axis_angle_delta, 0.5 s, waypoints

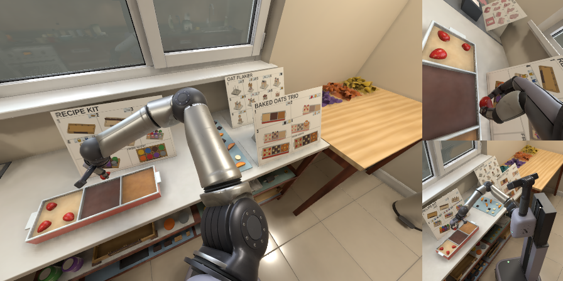R 575 -181 96, -1 -1 -100, 100 2 -1, 11, tips 13 23 104, 13 55 106, 6 37 54, -8 36 48. Base. Head -67 45. Camera 82 -77 573, 27 -65 -71, -92 -38 0

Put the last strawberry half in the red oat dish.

position: 6.9 9.7 -1.8; rotation: 0.28 -0.33 -0.90 1.1; gripper: 0.0; thumb: 0.0 0.6 -0.2; index: 0.0 -0.7 -0.2; middle: 0.0 0.0 0.0; ring: 0.0 0.0 0.0
base: 0.0 0.0 0.0
